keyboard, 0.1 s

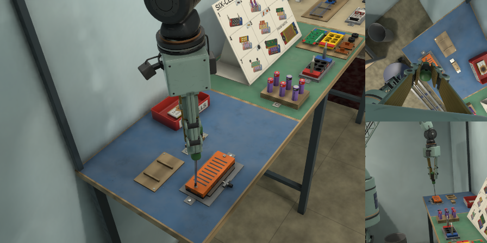R -26 577 644, 2 100 1, -16 -1 99, 30. Base. Camera 771, -5 63 77, 100 8 0

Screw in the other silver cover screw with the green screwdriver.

> e9 x30
